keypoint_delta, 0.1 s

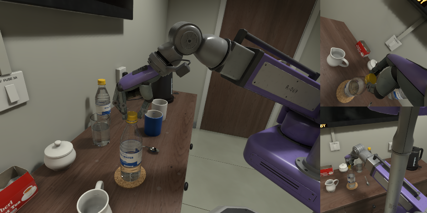R -59 215 410, -4 100 3, -99 -4 -13, 23, tips 14 26 121, 23 63 123, 7 64 123, -8 28 65, -17 31 57. Camera 1240, 4 42 91, 100 -8 0

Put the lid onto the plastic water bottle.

R499505499487499493517500511t506530488i498482495m499485493r500500499l500500501
